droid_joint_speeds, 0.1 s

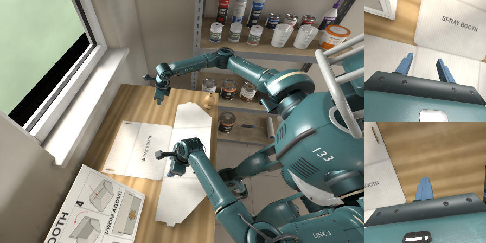R joints 76 67 -75 81 -103 81 -146, 525 -470 70, 20 -7 -98, -33 -94 0, 0. L joints 93 2 -98 79 -103 69 -117, 519 -97 77, 33 -16 -93, -31 -95 6, 60. Torso joints 341. Base. Camera 530 203 783, -11 -59 -80, -98 19 0

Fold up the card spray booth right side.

[-0.17, 0.65, 0.04, 0.71, 0.17, -0.05, 0.08, 1.00, -0.01, 0.57, 0.02, 0.28, 0.11, -0.02, -0.12, 0.46, 0.000, 0.000, 0.000, 0.00]
